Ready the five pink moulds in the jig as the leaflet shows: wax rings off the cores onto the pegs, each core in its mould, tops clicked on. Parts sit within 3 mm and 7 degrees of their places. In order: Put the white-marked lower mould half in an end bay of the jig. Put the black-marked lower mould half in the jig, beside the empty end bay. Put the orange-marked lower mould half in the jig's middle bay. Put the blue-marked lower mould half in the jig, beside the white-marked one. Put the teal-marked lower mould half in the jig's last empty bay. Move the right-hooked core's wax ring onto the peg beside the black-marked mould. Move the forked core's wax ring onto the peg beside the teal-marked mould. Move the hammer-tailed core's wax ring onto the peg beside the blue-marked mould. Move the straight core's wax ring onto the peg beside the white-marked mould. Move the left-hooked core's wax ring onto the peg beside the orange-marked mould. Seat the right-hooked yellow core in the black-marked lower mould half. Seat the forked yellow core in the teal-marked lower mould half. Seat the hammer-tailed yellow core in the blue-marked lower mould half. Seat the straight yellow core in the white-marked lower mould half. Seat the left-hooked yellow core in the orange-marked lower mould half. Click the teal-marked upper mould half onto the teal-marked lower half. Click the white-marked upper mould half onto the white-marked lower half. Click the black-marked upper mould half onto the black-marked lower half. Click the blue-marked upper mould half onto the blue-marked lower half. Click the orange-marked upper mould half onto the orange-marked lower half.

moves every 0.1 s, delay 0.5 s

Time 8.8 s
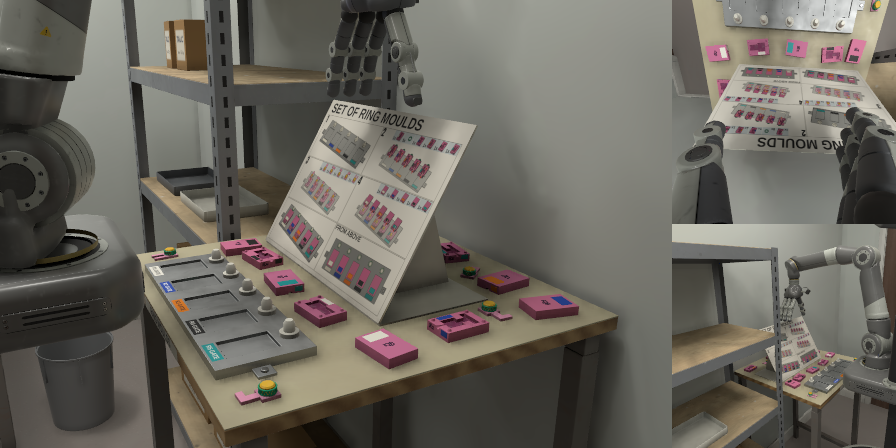C516 R514517489500600500454500589152t500408676i530590678m500590678r470590678e428443441

hold
R500499500
R500496500e500496500
R500491500e500491500
R500487500e500486500
R500484500e500483500
R500480500e500481500
R500477500e500480500
R500474500e500480500
R500477500e500480500
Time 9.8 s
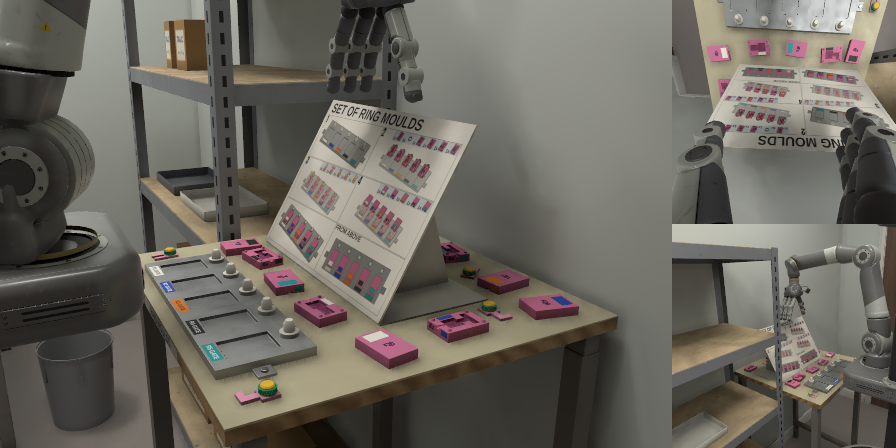C516 R514514489500600500454500589152t500408676i530590678m500590678r470590678e428440441

R500481500e500480500
R500481500e500480500
R500480500e500480500
R500479500e500480500
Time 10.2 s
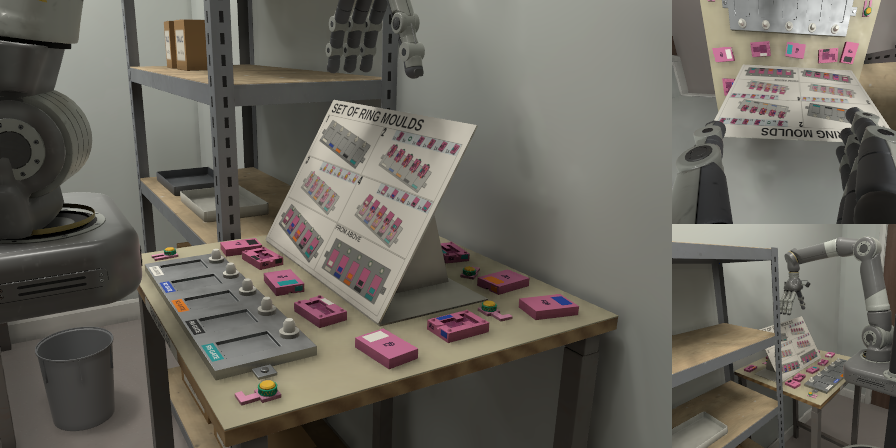C516 R514505489500600500454500589152t500408676i530590678m500590678r470590678e428431441

R500481500e500480500
R500480499e500480500
R500480499e500480500
R500479500e500480500
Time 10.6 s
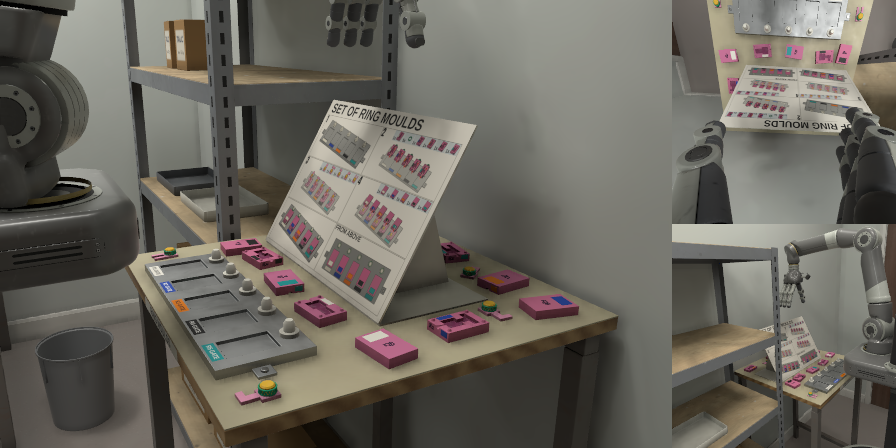C516 R514495489500600500454500589152t500408676i530590678m500590678r470590678e428422441

R500481500e500480500
R500482500e500480500
R500480500e500480500
R500479500e500480500
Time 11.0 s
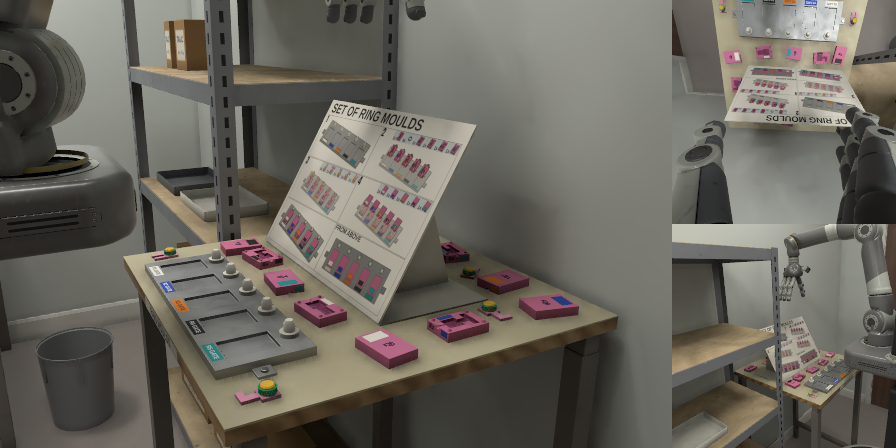C516 R514486489500600500454500589152t500408676i530590678m500590678r470590678e428413441

R500479500e500480500
R500481500e500480500
R500481500e500480500
R500480500e500480500
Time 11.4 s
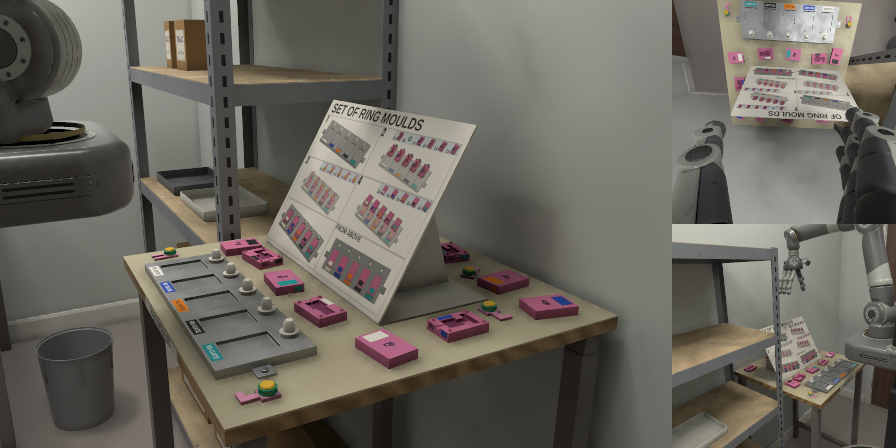C516 R514477489500600500454500589152t500408676i530590678m500590678r470590678e428404441

R500479500e500480500
R500480500e500480500
R500480500e500480500
R500480500e500480500
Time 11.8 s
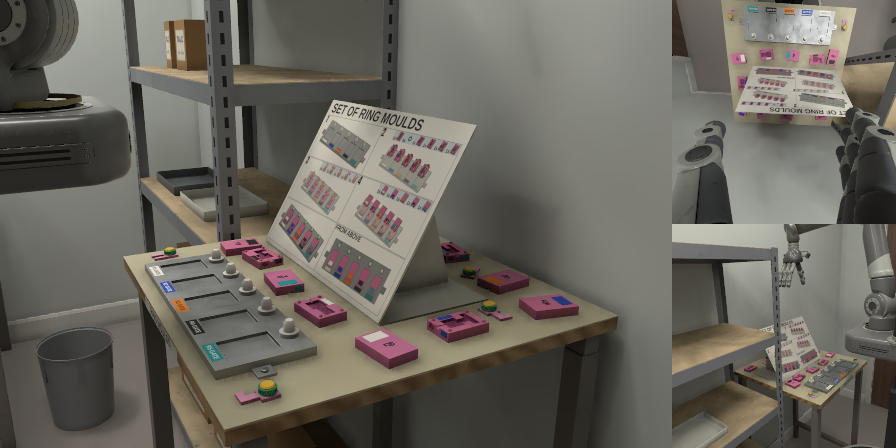C516 R514468489500600500454500589152t500408676i530590678m500590678r470590678e428395441

R500481500e500480500
R500481499e500480500
R500480499e500480500
R500481500e500480500
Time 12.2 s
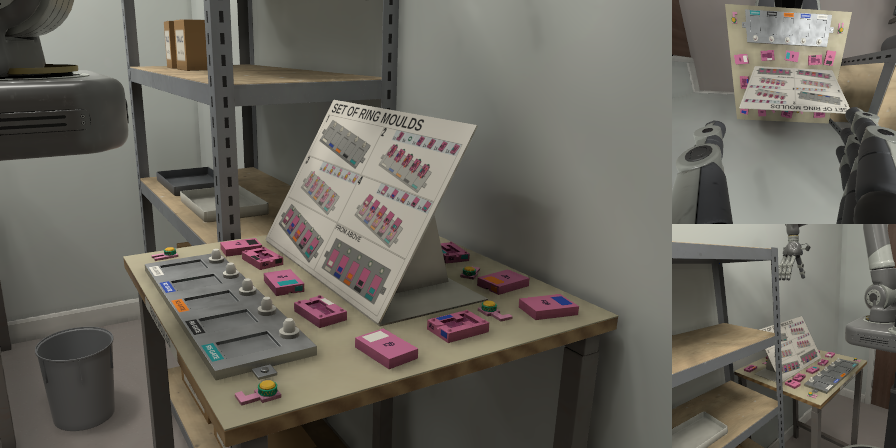C516 R514459489500600500454500589152t500408676i530590678m500590678r470590678e428386441

R500485500e500480500
R500489500e500483500
R500493500e500490500
R500496500
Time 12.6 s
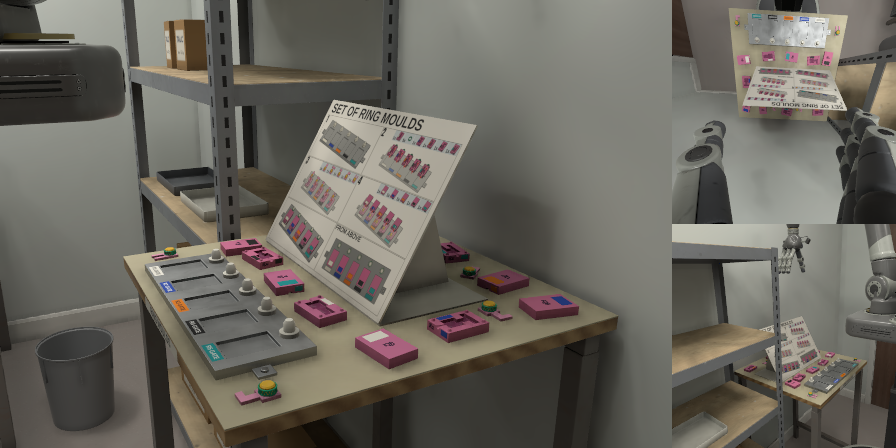C516 R514450489500600500454500589152t500408676i530590678m500590678r470590678e428377441

hold
R500499500
hold
hold
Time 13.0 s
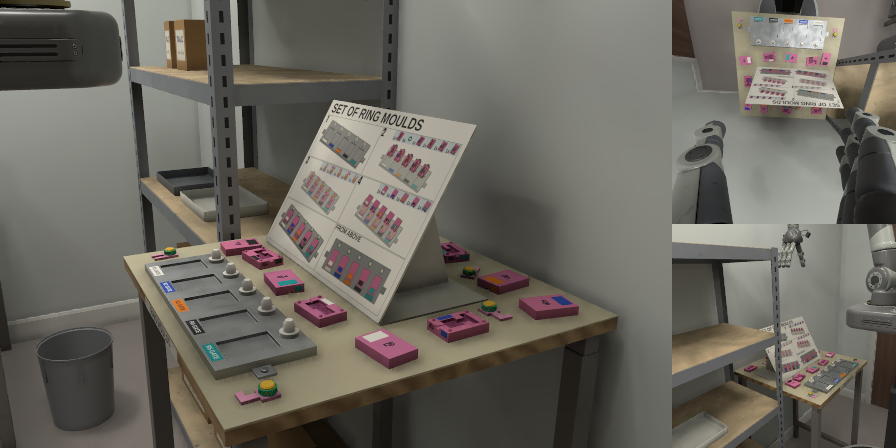C516 R514444489500600500454500589152t500408676i530590678m500590678r470590678e428370441

B496500500
B485500500
B472500500
B467500500
B472500501
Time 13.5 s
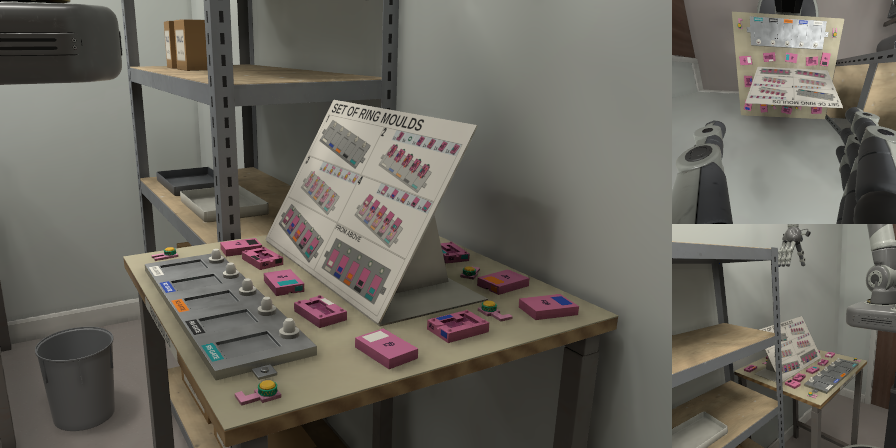C516 R514444489500600500454500589152t500408676i530590678m500590678r470590678e428370441

B485500501
hold
hold
hold
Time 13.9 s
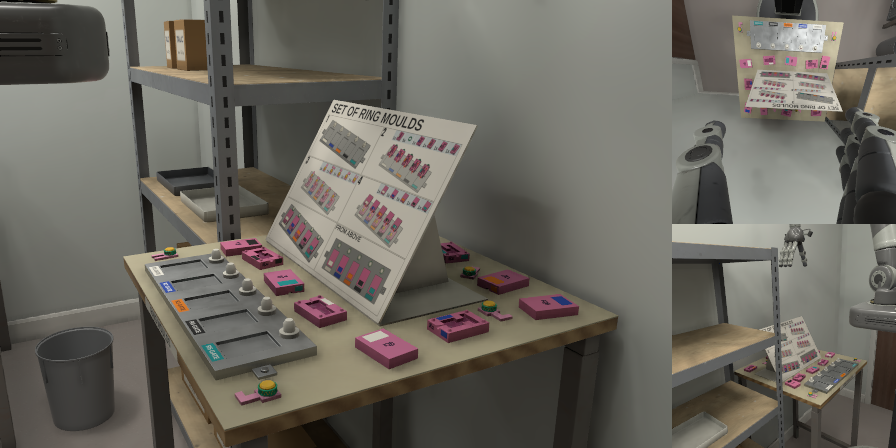C516 R507444485500600500454500589152t500408676i530590678m500590678r470590678e419370436

hold
hold
hold
R500509498500503500500t500503500i500497500m500497500r500497500
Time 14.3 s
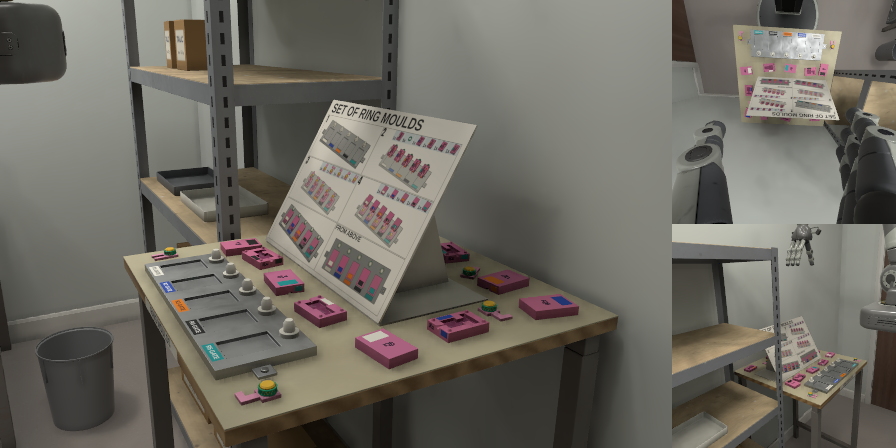C516 R502444483500600500454500589152t500408676i530590678m500590678r470590678e416370435

R498519495500507500500t500511500i500489500m500489500r500489500
R496533491500511500500t500511500i500488500m500488500r500488500
R496546489500515500500t500510499i500489499m500489499r500489499
R496554488501518500500t500508499i500490499m500490499r500490499
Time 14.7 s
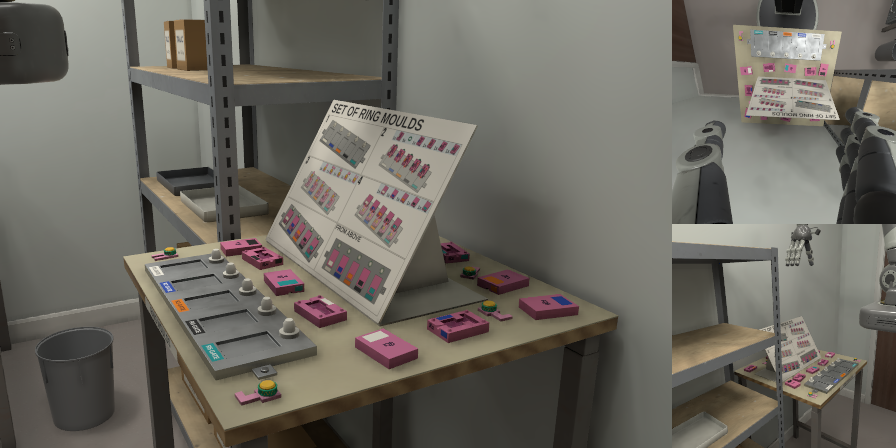C516 R502444483500600500454500589152t500408676i530590678m500590678r470590678e416370435

R496557486501519500500t500507500i500489500m500489500r500489500
R495558485501519500500t500506500i500488500m500488500r500488500
R495559486501520499500t500507500i500488500m500488500r500488500
R495559486500520499500t500508499i500488500m500488500r500488500
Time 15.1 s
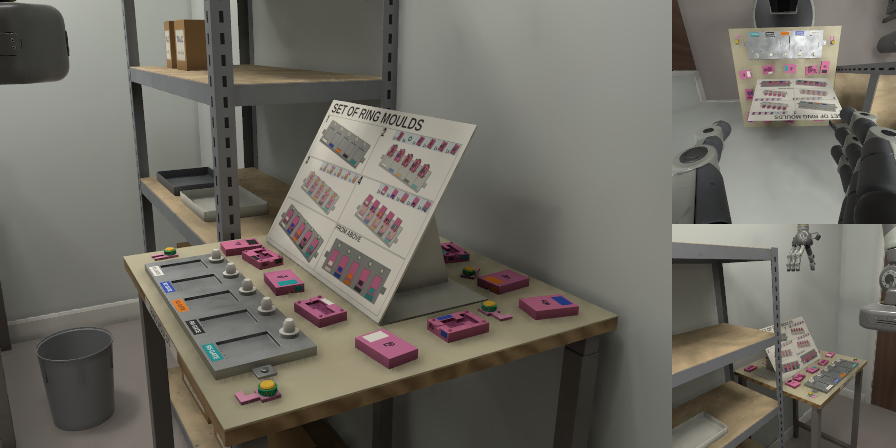C516 R501455480500600500466500594137t500418677i530578679m500578679r470578679e415370434

R494558486501519499500t500509499i500488500m500488500r500488500
R495558485501519499500t500509499i500488500m500488500r500488500
R495558485501520499500t500510500i500488500m500488500r500488500
R495559486501520499500t500511500i500488500m500488500r500488500
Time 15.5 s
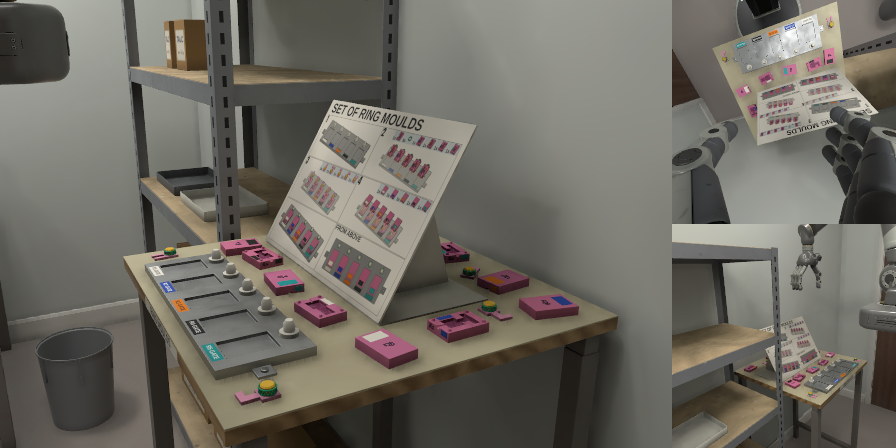C516 R499481474499600501495499600115t500426676i530565678m500565678r470565678e420371434

R495559486501519499500t500511500i500488500m500488500r500488500
R495559486501519499500t500511500i500495500m500495500r500495500
R495559485500520499500t500512500i500495500m500495500r500495500
R496559486500520499500t500512500i500496500m500496500r500496500
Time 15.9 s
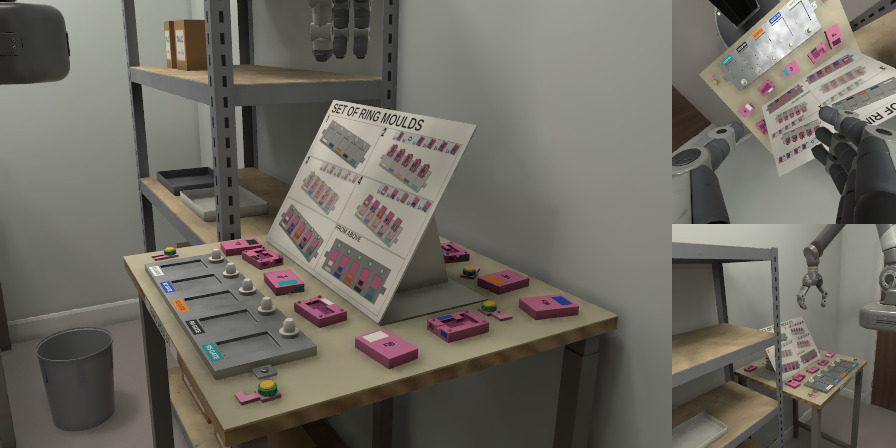C516 R497508467500600501526499597091t500436676i530550678m500550678r470550678e430375436

R496559487501519499500t500512500
R495559486501518499500t500503500
R495559486500517498500t500511498i500493499m500493499r500493499
R497554489500514498500t500501500i500499500m500499500r500499500
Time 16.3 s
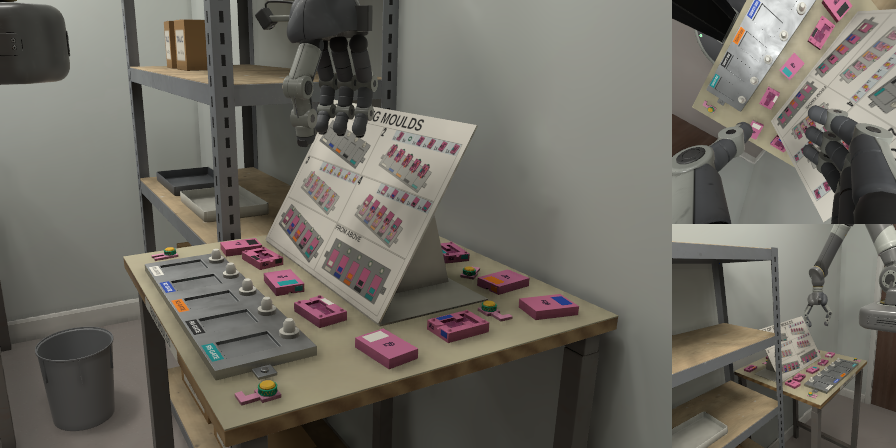C516 R494534461500600502554498584068t500448676i530539678m500539678r470539678e447384440

R498546493500511499500t500511498i500496499m500496499r500496499
R499533495500506499500t500500501i500503501m500503501r500503501
R499521498500502499500i500503500m500503500r500503500
R500512500
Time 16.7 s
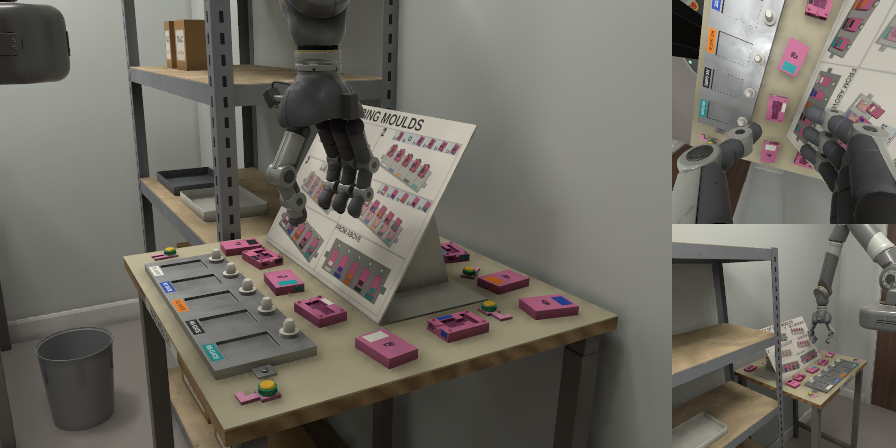C516 R492561455501600502576498565054t500458676i530535678m500535678r470535678e465400445

R499507501
R500503500
R500501500
hold
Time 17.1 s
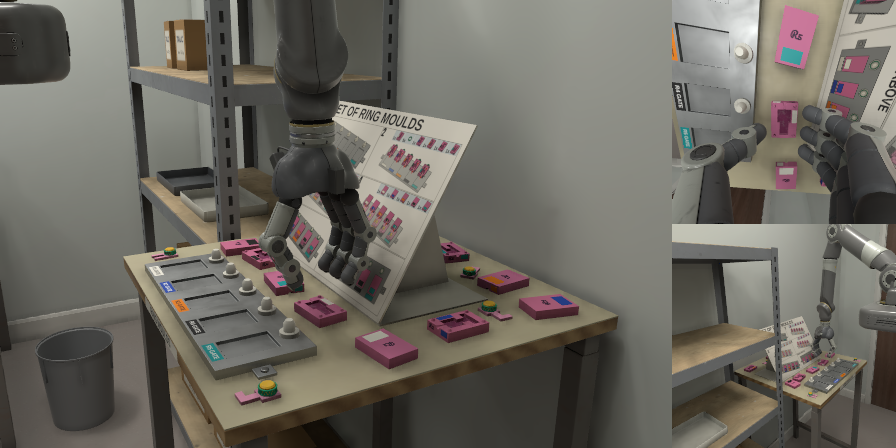C516 R492579452502600502584497554046t500464675i530533678m500533678r470533678e475413446

hold
R500501499500499500500
R501503498500498500500
R502504498500497500500
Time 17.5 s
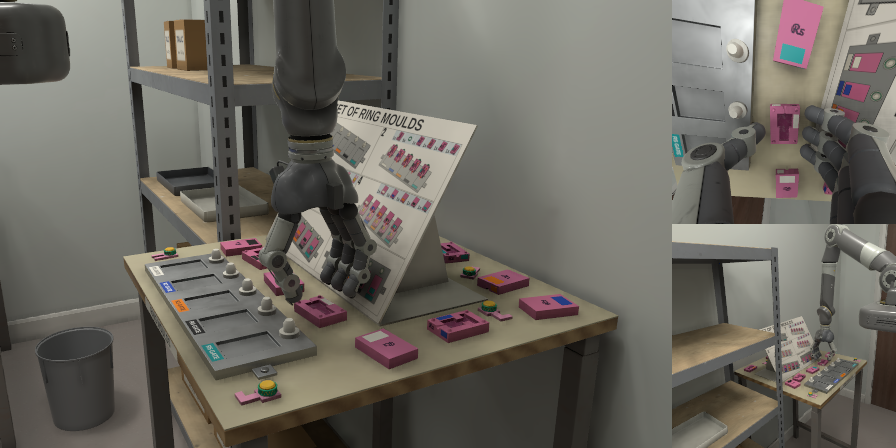C516 R492581452503600502584497553050t500462676i530536678m500536678r470536678e476415447

R501505498
R500505499
R500505500
R500505500
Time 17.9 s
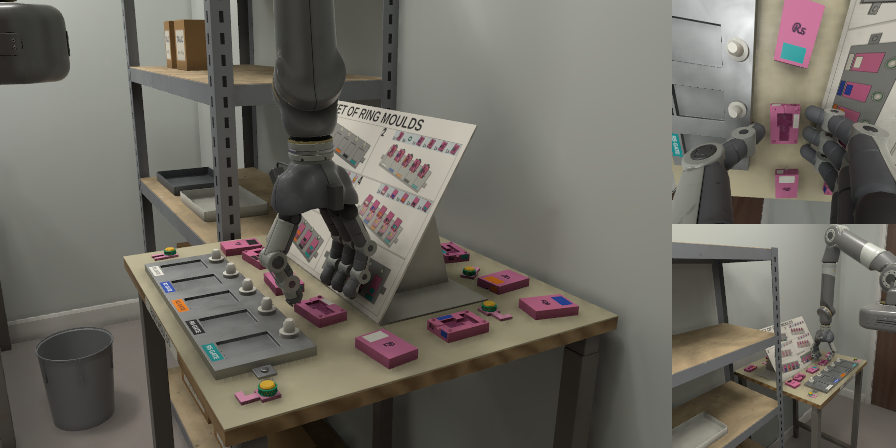C516 R492582452503600502584497555050t500462676i530536678m500536678r470536678e476415446

R500506500
R500506500
R500505500
R500505500
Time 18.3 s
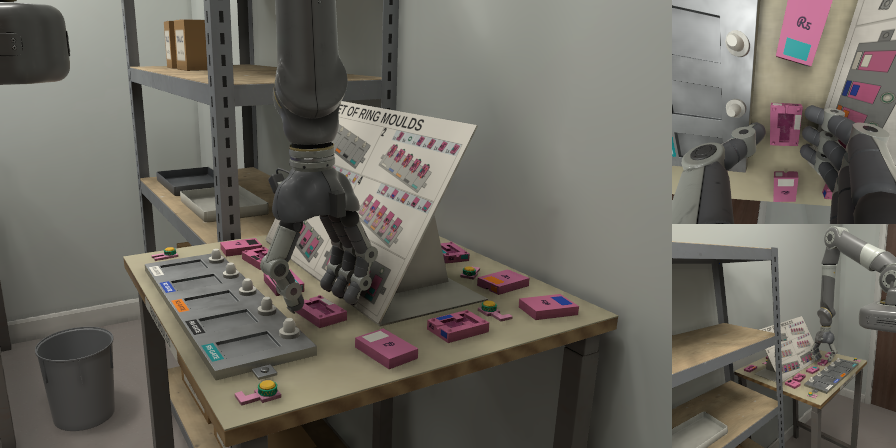C516 R492584451503600502583497556050t500462676i530536678m500536678r470536678e477417446

R500505500
R500505500
R500500500
hold
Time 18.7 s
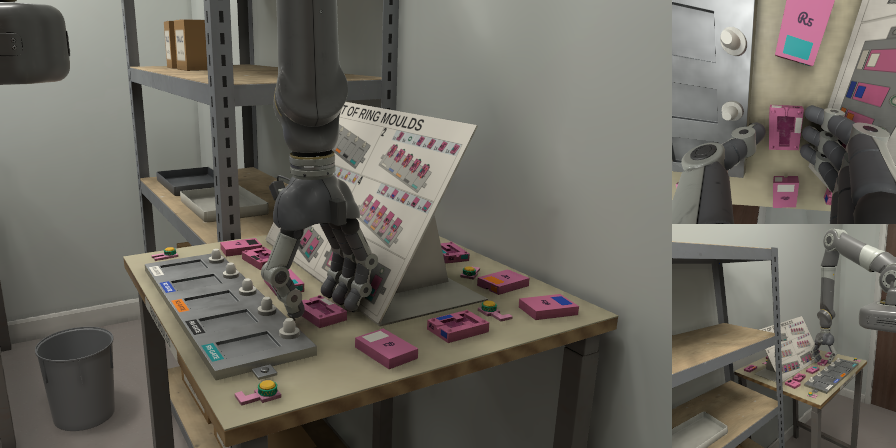C516 R492587451503600502583497556050t500462676i530536678m500536678r470536678e479420447

hold
hold
hold
hold
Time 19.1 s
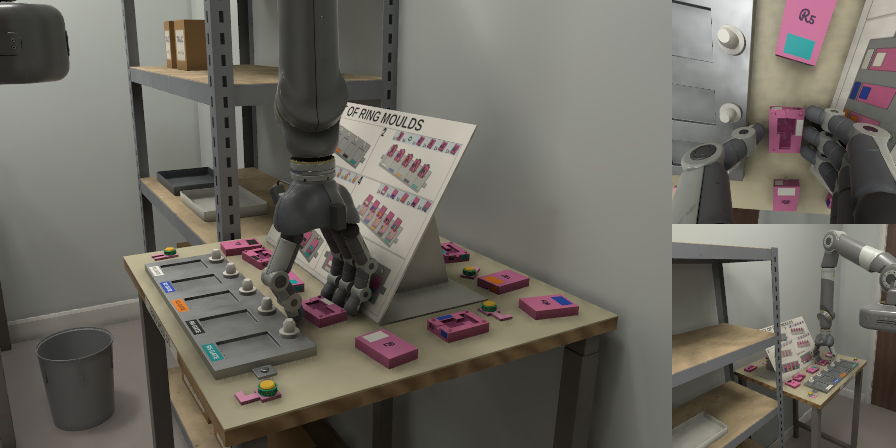C516 R492588451503600501583497556050t500462676i530536678m500536678r470536678e479421447

Rt500503500i500497500m500497500r500497500
Rt500505500i500496500m500496500r500496500
Ri500496500m500496500r500496500
Rt500505500i500496500m500496500r500496500
Rt500500499i500496500m500496500r500496500
Rt500505499i500499500m500499500r500499500
Rt500511497i500497499m500497499r500497499
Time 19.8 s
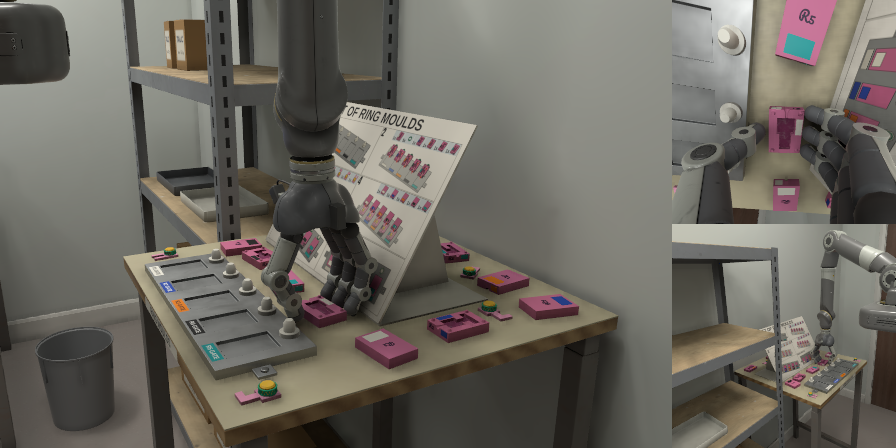C516 R492588451503600502583497556046t500464676i530534678m500534678r470534678e479421447

Rt500516496i500495499m500495499r500495499
R500499500i500494498m500494498r500494498
R500492500500499500500t500514496i500492498m500492498r500492498
R498483499500497500500
R493477497500489500500
R487475495500479500500
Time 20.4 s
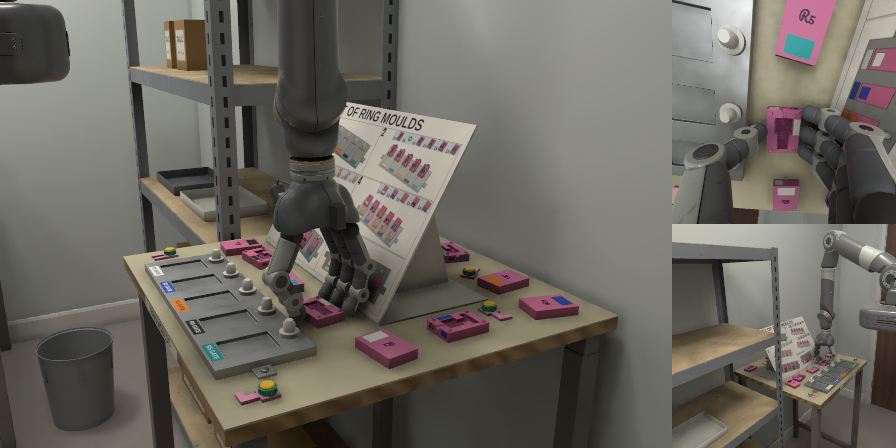C516 R492588451503600502583497556041t500467675i530532678m500532678r470532678e479421447

R481480493500470501500
R476486491500463501500
R473491490500459501500
R472494490501458501500
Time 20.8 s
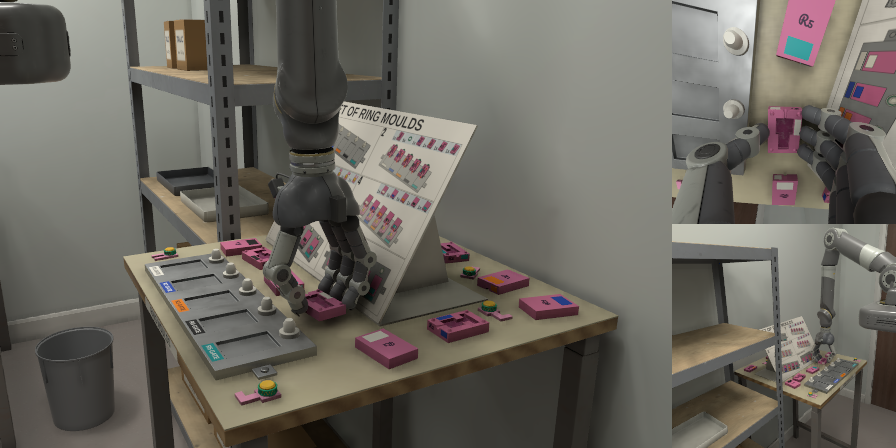C516 R491583451503600502580496560040t500468675i530531678m500531678r470531678e476414445

R471498489501458501500
R471502489500459501500
R470506490499464501500
R470510491499470499500
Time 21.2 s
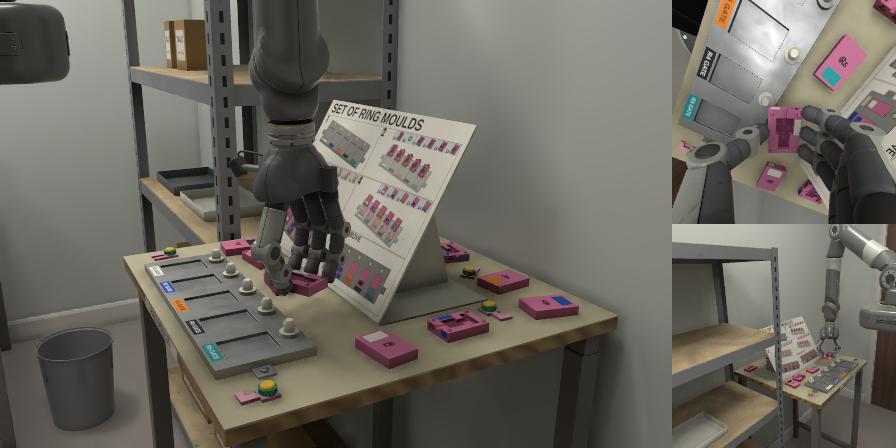C516 R482575448501600503541497591040t500468675i530531678m500531678r470531678e471407441

R478514494500480499500
R489515497500491499500
R497512498
R500508500499500500500
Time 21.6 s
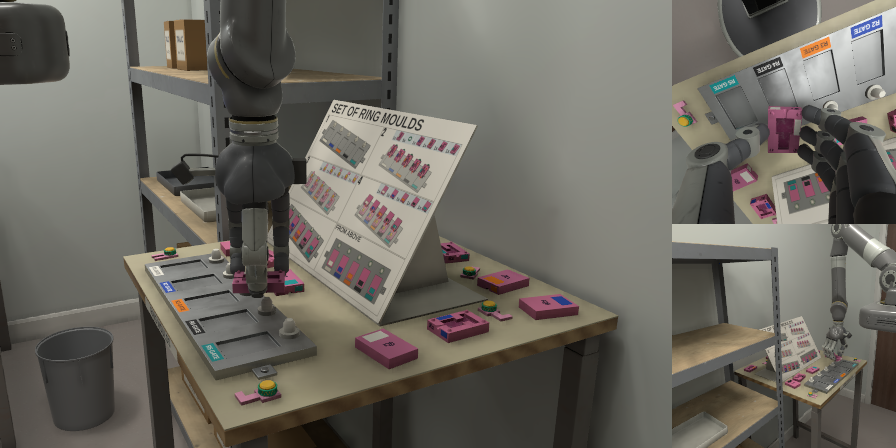C516 R469575443498600504478496597040t500468675i530531678m500531678r470531678e471407445

R500504501
hold
hold
R500504499
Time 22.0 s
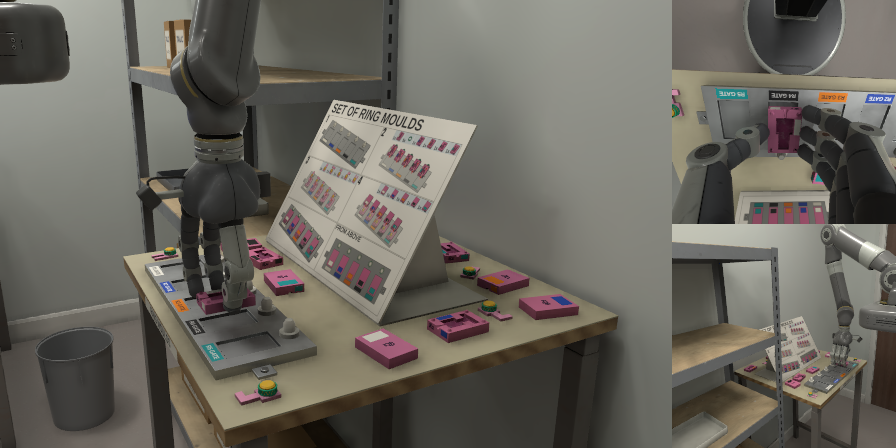C516 R461581441498600504454496589040t500468675i530531678m500531678r470531678e473416457

R500508499500499500500
R500507500
R501503500
R500501500
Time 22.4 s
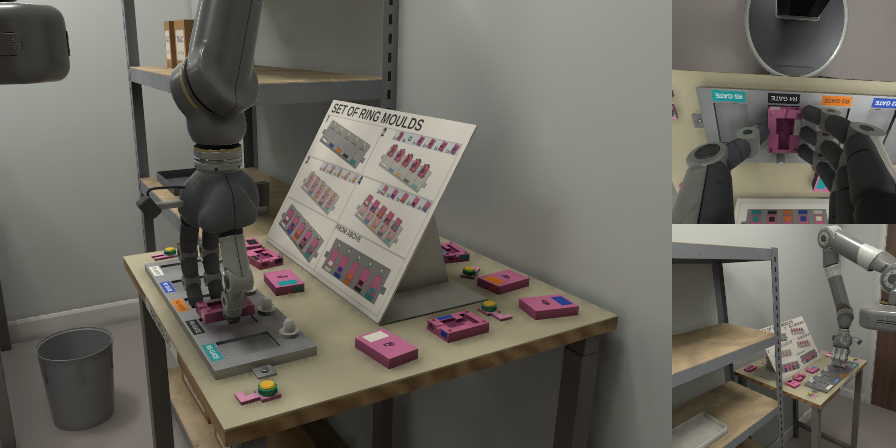C516 R461582441498600503454497589040t500468675i530531678m500531678r470531678e473417458

hold
hold
R500500500t500507498i500496499m500496499r500496499
R500499500t500501500i500500501m500499500r500499500
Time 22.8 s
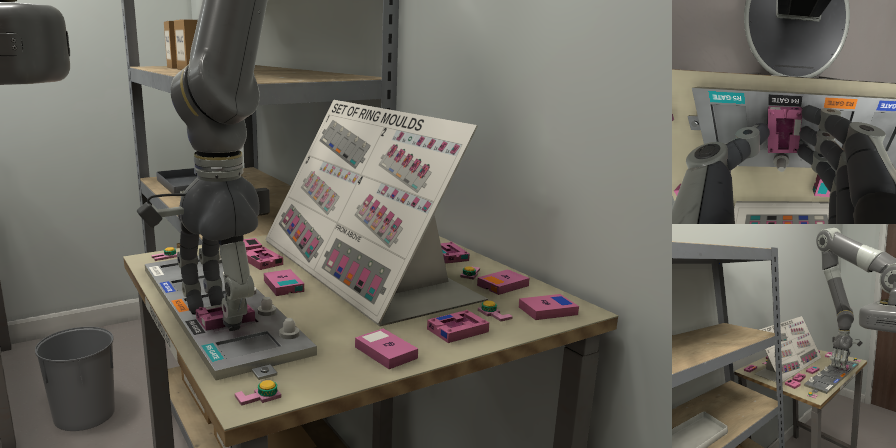C516 R461585441498600503453497588040t500468675i530531678m500531678r470531678e475420460

Rt500498500i500502500m500502500r500502500
R500499500t500498500i500503500m500503500r500503500
R500498500t500497500i500504500m500504500r500504500
Rt500497500i500503500
Rt500497500
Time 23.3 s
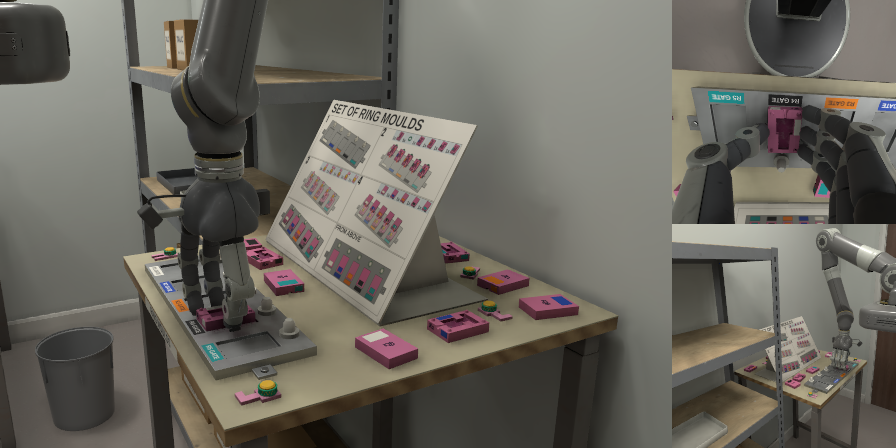C516 R461585441498600503453497588040t500468675i530532678m500532678r470532678e475420460

Rt500497500
hold
hold
R500501500t500504500i500496500m500496500r500496500
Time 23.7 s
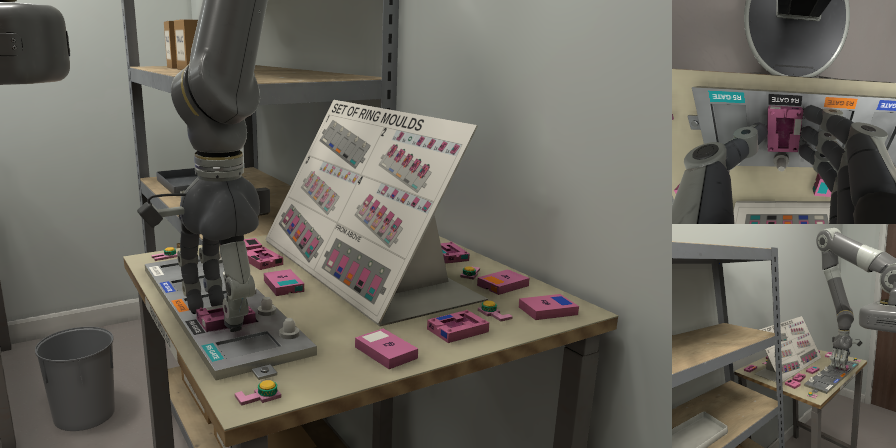C516 R461584441498600503453497588047t500465676i530535678m500535678r470535678e474419459

R500502500i500495500m500495500r500495500
R500502500i500495500
Rt500504500i500495500m500495500r500495500
Rt500499500i500501500m500499500r500495500
Rt500499500i500501500m500501500
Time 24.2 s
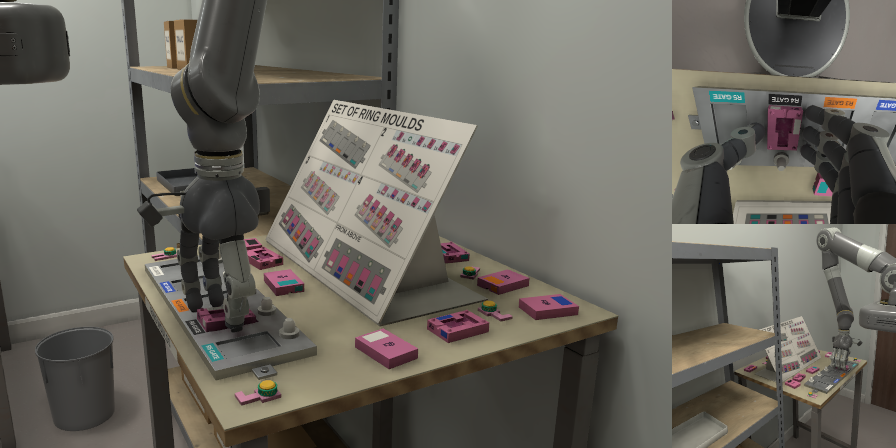C516 R461584441498600503453497588050t500462676i530536678m500536678r470535678e474419459

Rt500503500i500498500m500498500r500499500
Rt500508498i500495499m500496499r500499499
Rt500506499i500496499m500497499
Rt500506499m500497499r500498499
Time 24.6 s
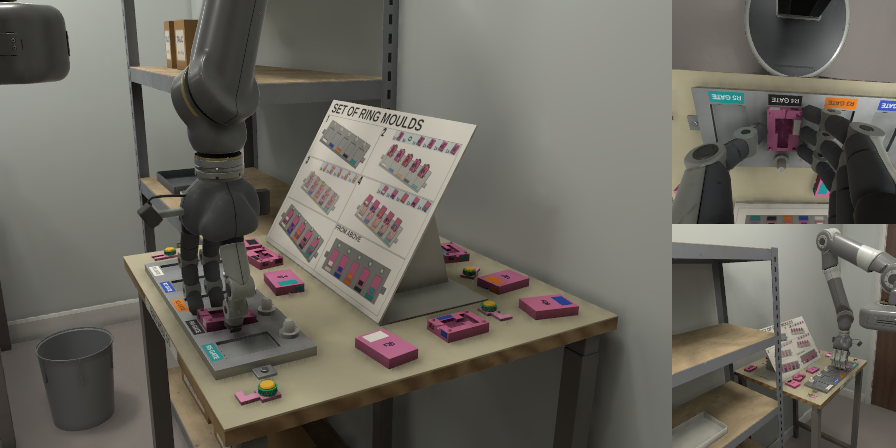C516 R461585441498600503453497588042t500465676i530532678m500531678r470530678e475420460

Rt500506499r500497500
Ri500496499m500496499
Rt500507498i500495499r500496499
Rt500508498m500495499
hold
R501500501t500510498i500494499m500495499r500496499
hold
R501500501t500511497m500494499r500495499
Rt500512497i500493499m500493499r500494499
hold
Rt500514496i500492498m500493498r500493498
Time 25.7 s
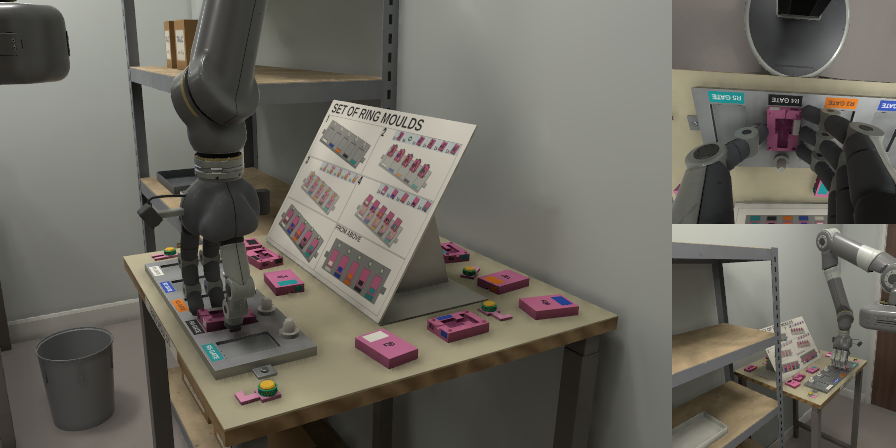C516 R461585441498600503453497588040t500467675i530531678m500530678r470529678e475420460

hold
Rt500511497i500493498m500494499r500495499
Rt500504499i500498500m500498500r500498500
R500499500t500499500i500501500m500501500r500501500
Rt500498500i500502500m500502500r500502500
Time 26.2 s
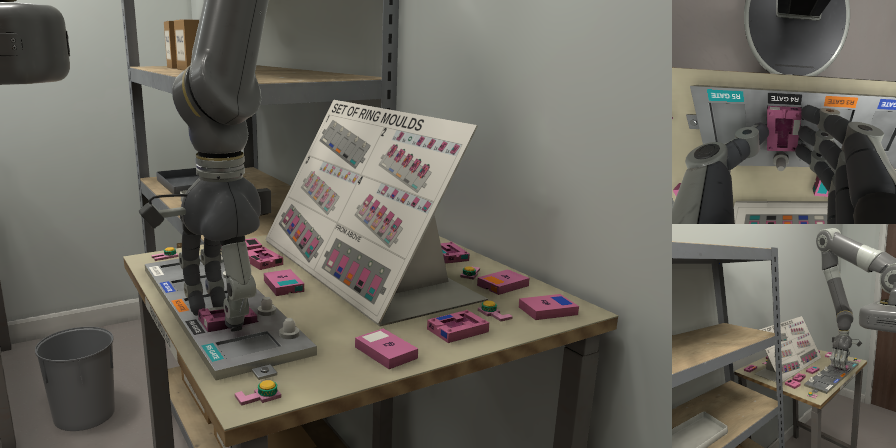C516 R461585441498600503453497588039t500467675i530530678m500530678r470528678e474420460

R500499500t500497500i500504500m500503500r500504500
R500499500t500496500i500504500m500504500r500505500
R500498500t500496500i500504500m500505500r500506500
hold
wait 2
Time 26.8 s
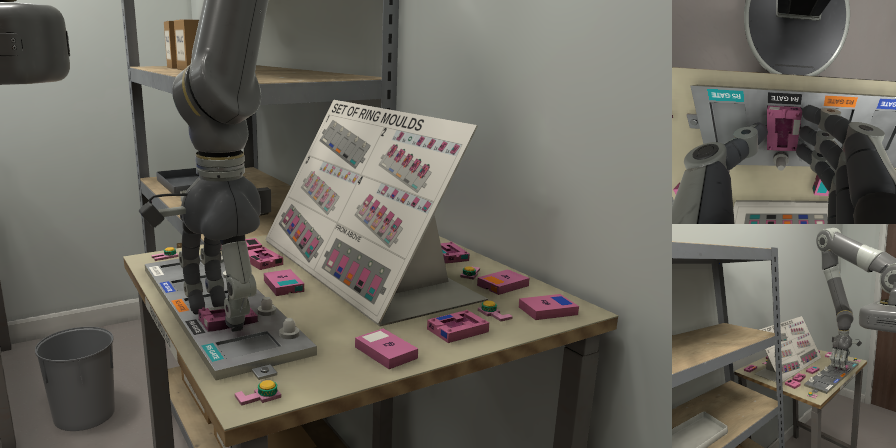C516 R461584441498600503453497588044t500465676i530533679m500532678r470531678e474419460

hold
R500502500
R500503500
R500502500
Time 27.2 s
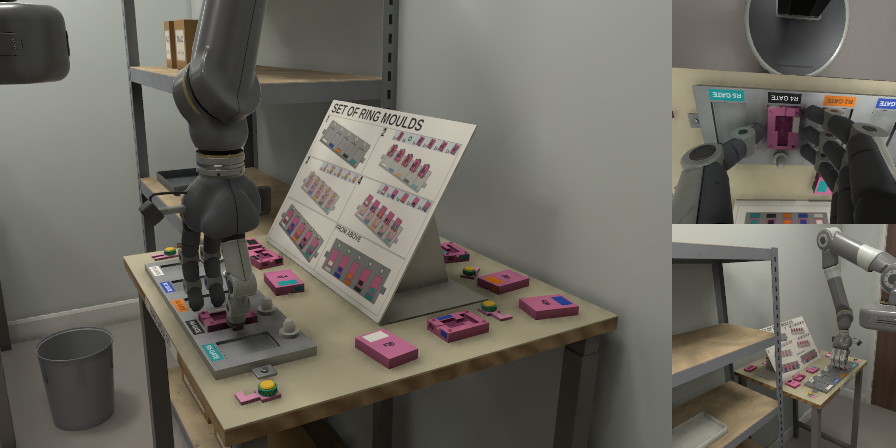C516 R461584441498600503453497588052t500461676i530537679m500537678r470536678e474419459

hold
hold
Rt500505500i500494499m500495500r500495500
hold
Ri500494500m500495500r500495500
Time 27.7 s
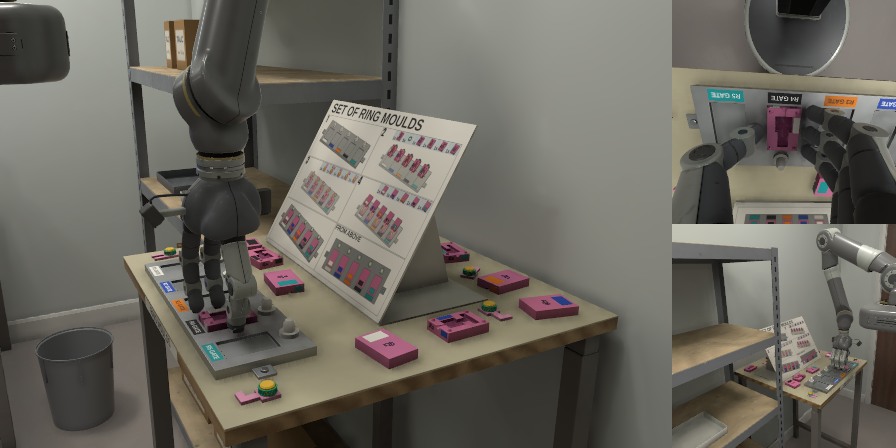C516 R461585441498600503453497588052t500461676i530537679m500537678r470537678e475420460

Rt500504500i500495500m500495500r500495500
Rt500504500i500495500m500495500r500495500
Rt500499500i500499500m500495500r500495500
Rt500502500i500499500m500499500r500499500
R500501500t500505499i500498499m500498499r500499499
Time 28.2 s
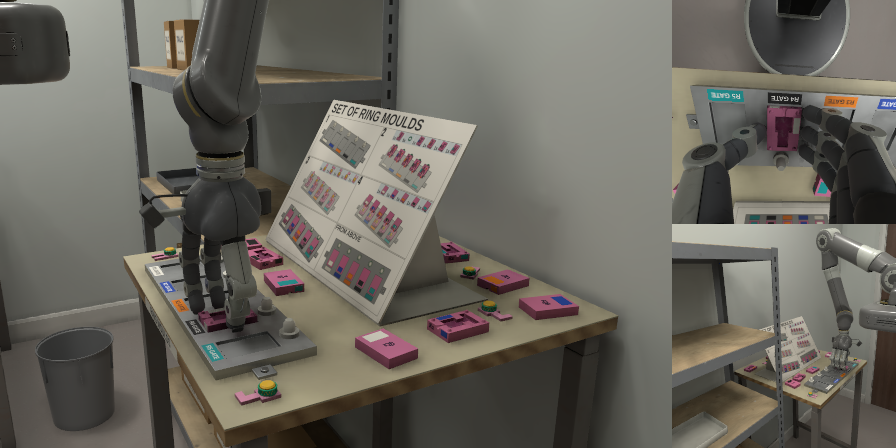C516 R461585441498600503453497588044t500465676i530532678m500532678r470532678e474420460

R500500500m500499499
R500498500t500506499i500497499m500498499r500498499
R500495500
R500491500m500498500r500498500
R500491500t500503499i500498500m500497500r500498500
Rt500503499i500497500m500497500r500497500
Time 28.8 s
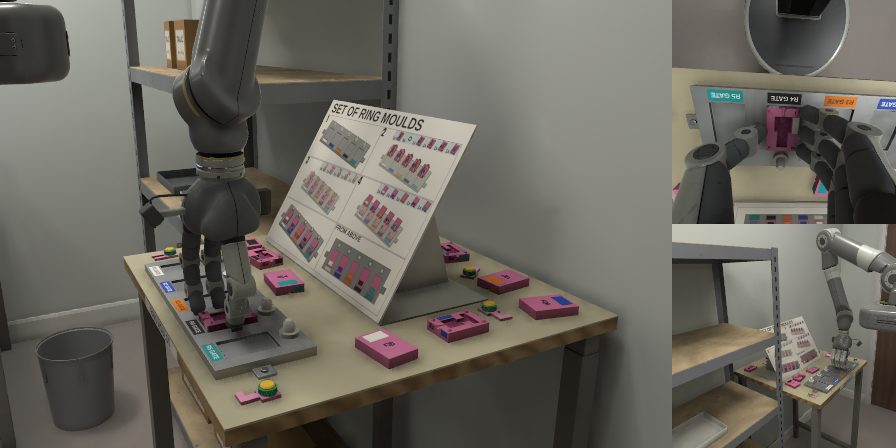C516 R461585441498600503453497588040t500466676i530529678m500529678r470529678e474420460

Rt500503501i500497501m500496501r500497501
Ri500497501m500496501r500497501
Rt500502501i500496500m500495500r500496500
Rt500504501i500495500m500494500r500495500
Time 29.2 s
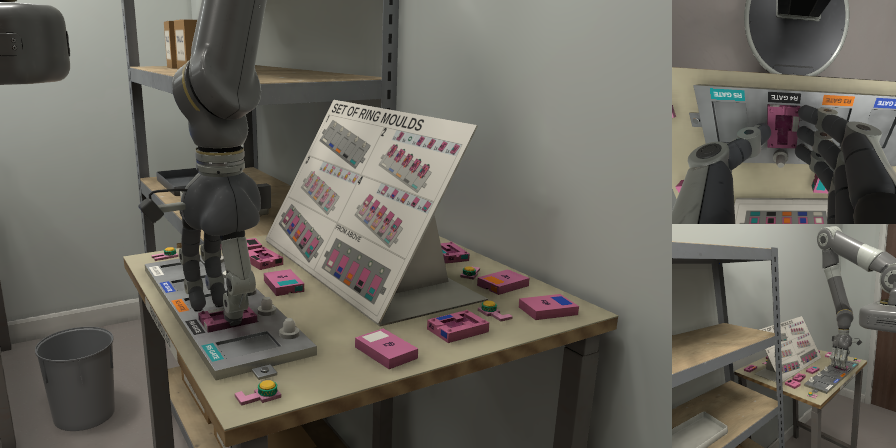C516 R462582441498600503453497588033t500471675i530527677m500528678r470527677e473416458

Rt500504500i500495500m500494500r500495500
Rt500505500i500495500m500495500r500495500
Rt500505500i500495500m500494500r500495500
Rt500505500i500495500m500494500r500495500
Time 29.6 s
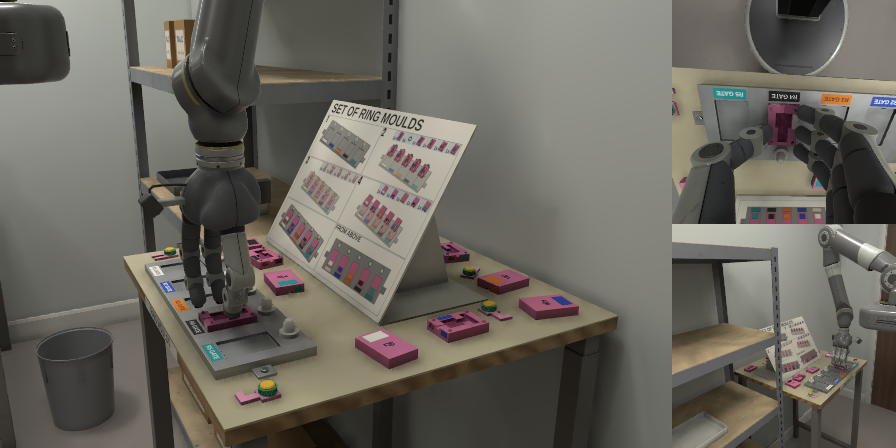C516 R461581441498600503453497588026t500474676i530524678m500523679r470524678e473416458

Rt500505500i500495500m500494500r500495500
R500499500t500495500i500507500m500509500r500507500
R500495500t500485500i500517500m500519500r500517500
R500492500499500499500t500476500i500520500m500527500r500525500
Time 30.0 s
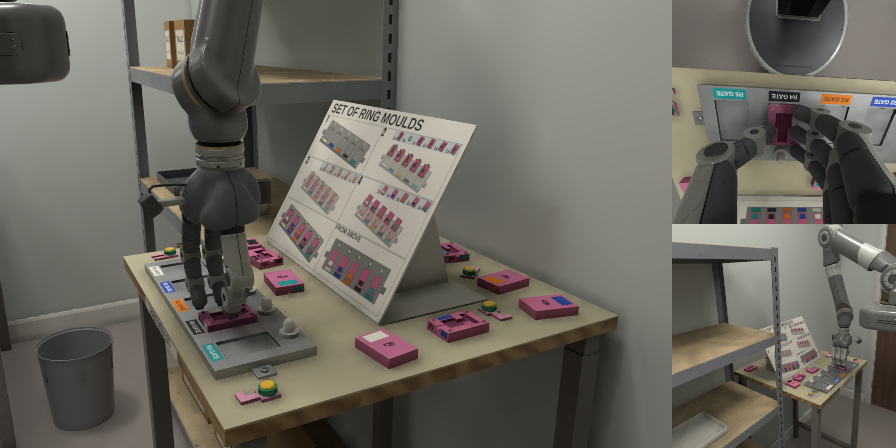C516 R461581441498600503453497588015t500478676i530518678m500517678r470518678e473416458

R500491500i500520500
R500492501
R500495500
hold
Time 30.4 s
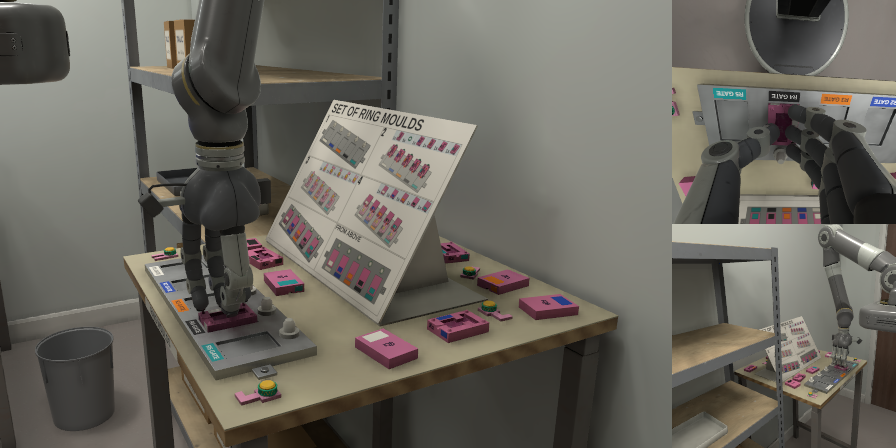C516 R461581441498600503453497588013t500480676i530517678m500516678r470518678e472415458

hold
hold
Rt500499500i500502500m500502500r500502500
Rt500490503i500514502m500511502r500514502
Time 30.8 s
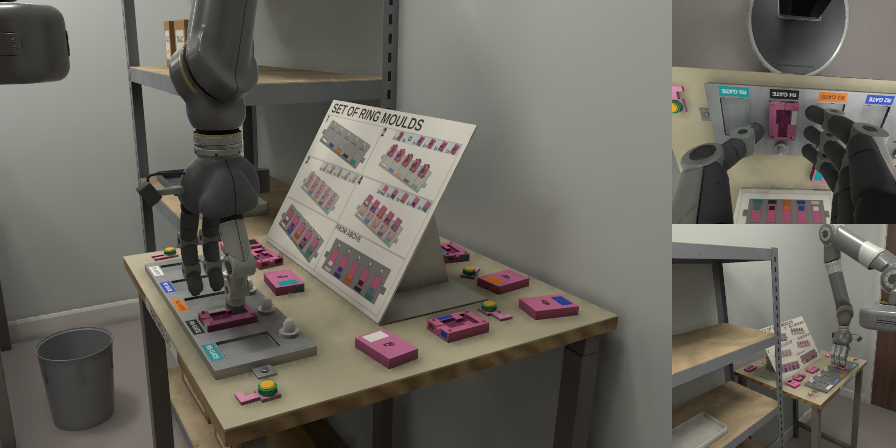C516 R461577441499600502453498588057t500459676i530539678m500539679r470540678e470411458

Rt500472505i500540502m500527504r500544500
Rt500462503i500561492m500539501r500563490
Rt500460497i500559483m500539497r500560482
Ri500544478
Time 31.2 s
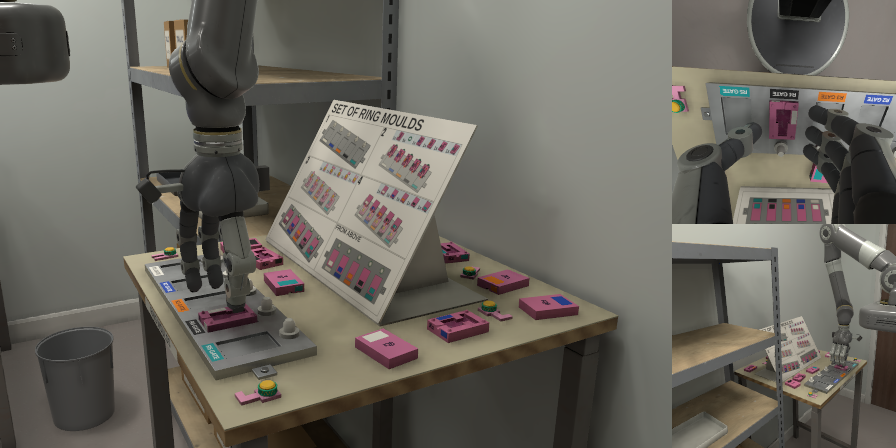C516 R461577441499600502453498588059t500458676i530541678m500540679r470540678e470411458

Rr500520488
Rt500493498i500512490r500510493
Rr500508494
Rt500504499m500495499
